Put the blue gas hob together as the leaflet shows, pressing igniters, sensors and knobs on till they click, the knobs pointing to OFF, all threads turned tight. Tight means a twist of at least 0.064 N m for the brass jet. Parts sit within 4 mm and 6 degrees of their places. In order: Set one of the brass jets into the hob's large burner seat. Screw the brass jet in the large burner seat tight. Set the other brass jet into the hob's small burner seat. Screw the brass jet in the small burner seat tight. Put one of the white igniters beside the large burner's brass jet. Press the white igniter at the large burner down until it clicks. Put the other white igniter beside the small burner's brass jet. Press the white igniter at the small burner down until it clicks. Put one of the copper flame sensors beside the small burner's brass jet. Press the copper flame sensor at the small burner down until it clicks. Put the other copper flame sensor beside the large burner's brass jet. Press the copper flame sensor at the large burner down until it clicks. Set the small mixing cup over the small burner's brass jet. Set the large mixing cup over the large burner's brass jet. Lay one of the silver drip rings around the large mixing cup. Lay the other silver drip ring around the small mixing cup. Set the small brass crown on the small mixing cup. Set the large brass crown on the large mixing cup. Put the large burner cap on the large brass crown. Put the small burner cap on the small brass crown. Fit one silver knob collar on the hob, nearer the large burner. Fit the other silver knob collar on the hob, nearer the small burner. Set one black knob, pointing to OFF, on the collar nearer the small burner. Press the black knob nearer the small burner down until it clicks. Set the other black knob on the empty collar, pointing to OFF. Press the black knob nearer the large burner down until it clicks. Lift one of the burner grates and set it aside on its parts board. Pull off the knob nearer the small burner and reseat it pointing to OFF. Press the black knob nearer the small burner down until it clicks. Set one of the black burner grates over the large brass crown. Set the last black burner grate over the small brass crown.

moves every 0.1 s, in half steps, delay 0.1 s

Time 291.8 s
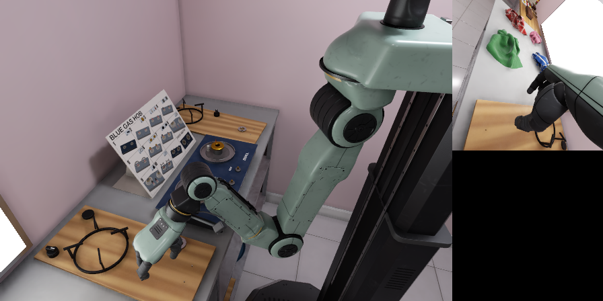C537 R463669361488598514427501432042t520515649i520598650m508553590r486548580e546675387

hold
hold
E496500
E478497
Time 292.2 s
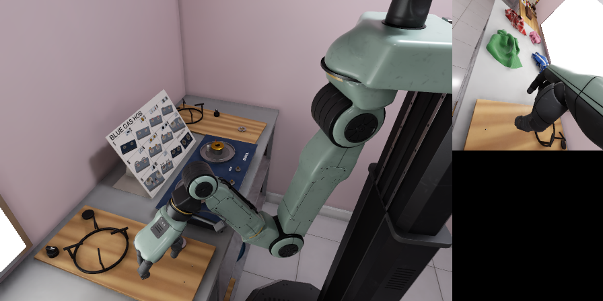C537 R463669361488598514427501432042t520515649i520598650m508553590r486548580e546675388

E448492
E414486
E387482
E373480
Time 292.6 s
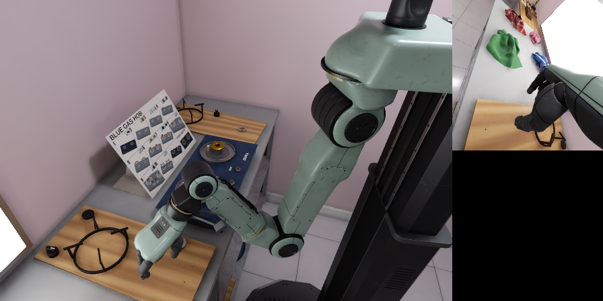C537 R464669361488598514427501432042t520515649i520598650m508553590r486548580e546675388

E373480
E389482
E418487
E453493
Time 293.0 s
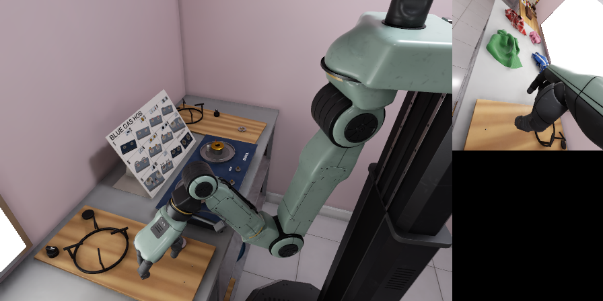C537 R464669361488598514427501432042t520515649i520598650m508553590r486548580e546675388

hold
hold
hold
hold
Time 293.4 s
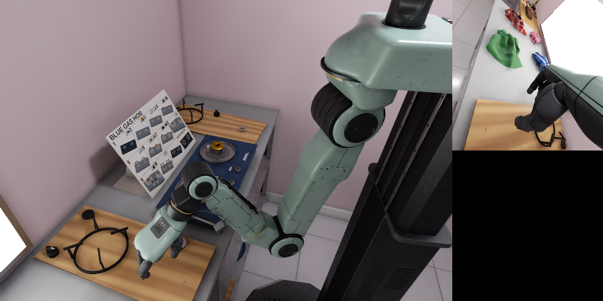C537 R464669361488598514427501432042t520515649i520598650m508553590r486548580e546675388

hold
hold
R487506522500510500500t500502500i500497500
R474512546497520499500t500505500i500495500
R465516566496526498500
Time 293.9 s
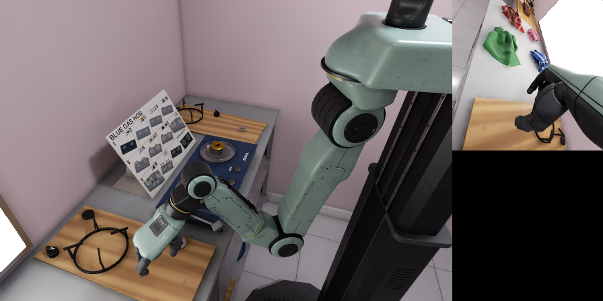C537 R461670366489598514422500438039t520516649i520595650m508553590r486548580e546675389

R457520580496532498500t500504500i500496500m500500499
R451522585497536499500t501520497i502480497m500500497r500500498
R447522583497538499500t500501500i500499500m499500500r501500500
R444522582497536499500m500500501r500500501
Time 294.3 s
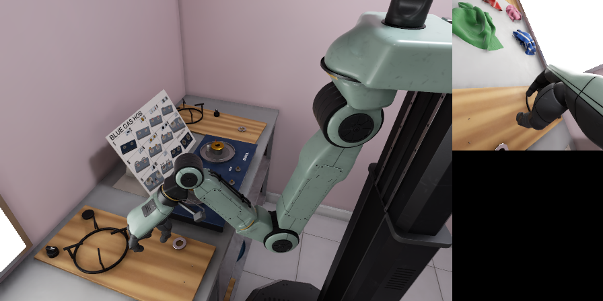C537 R450675384495599513408501461019t520530647i521582648m508553588r487548579e544674392

R438522584497534499500r500500501
R433524582497532499500
R426524579497532502500
R424524576497530502500
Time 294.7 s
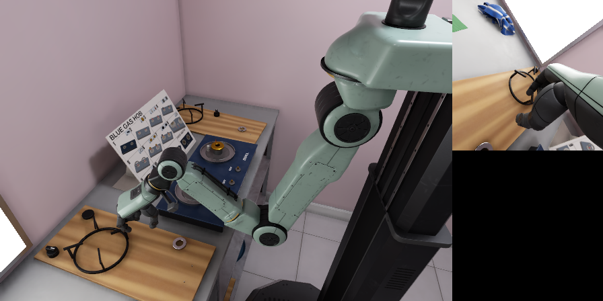C537 R436681403499600510401501485033t520520649i520592650m508553590r487548580e535672396

R422524572497528502500
R417524568497526502500
R414524563497526502500
R409524559497524502500
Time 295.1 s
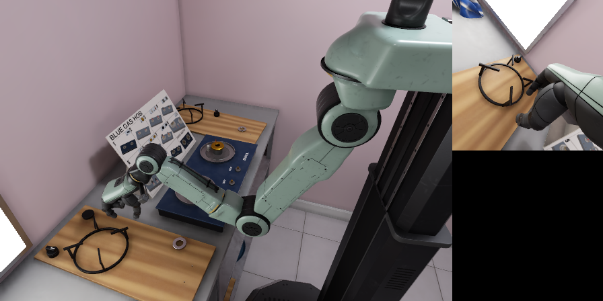C537 R420686416501600506400501503033t520520649i520592650m508553590r487548580e526668400

R407524556498522504500
R410522549498520504500
R411520542498518504500
R417518536498514504500
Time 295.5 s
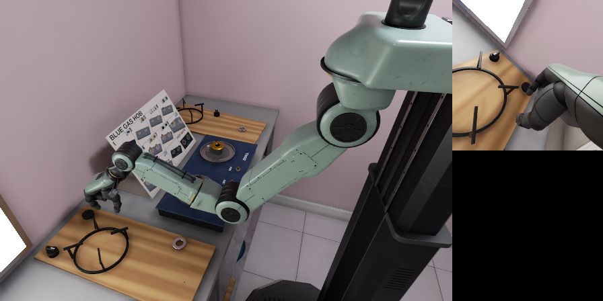C537 R398692429502600502402502521033t520520649i520592650m508553590r487548580e508656406

R422518530498512504500
R429514526498512504500
R443510522500510504500
R460508515500508504500
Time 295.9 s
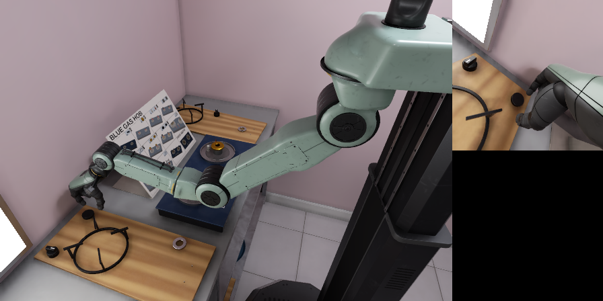C537 R383695436501600500404501529033t520520649i520592650m508553590r487548580e495645410

R480504505
hold
hold
hold
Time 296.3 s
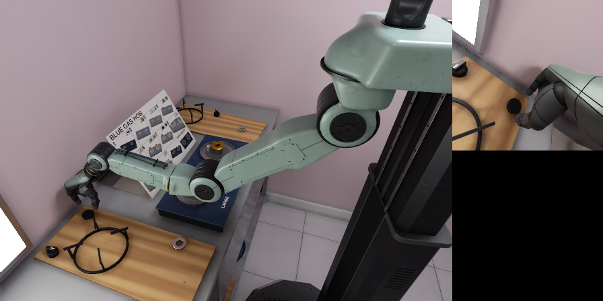C537 R380696437500600500405500531033t520520649i520592650m508553590r487548580e493643410

hold
hold
R497500499
hold
hold
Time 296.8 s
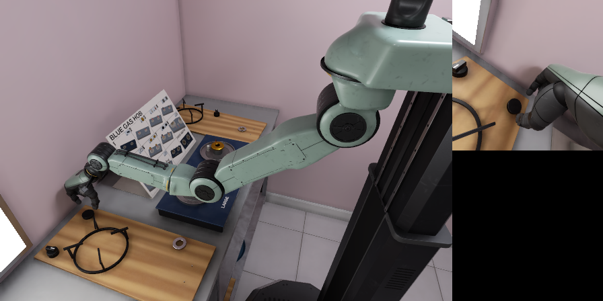C537 R380696437500600500405500531033t520520649i520592650m508553590r487548580e493643410

R500516496
R499530491
R499536491
R498532492
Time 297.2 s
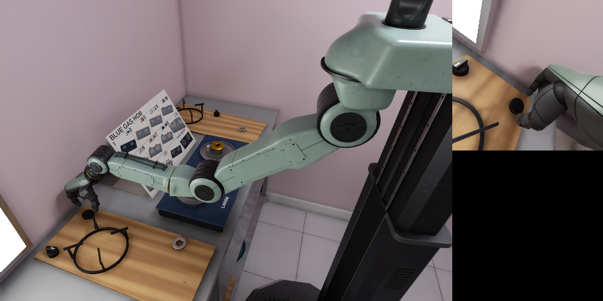C537 R380699436500600500405500531033t520520649i520592650m508553590r487548580e493643410

R498528492
R499522494
R501514497
hold
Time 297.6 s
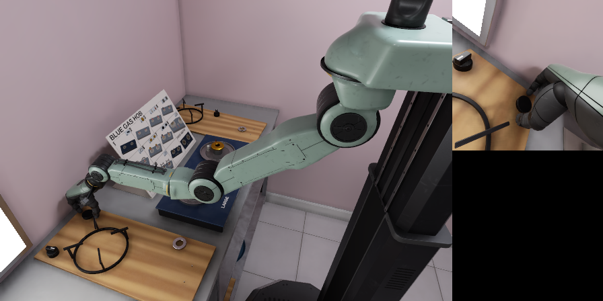C537 R379706434500600500405500531033t520520649i520592650m508553590r487548580e493642409

hold
Rt500503500i500499500
Rt500506500i500496500
hold
Rt500504500i500496500
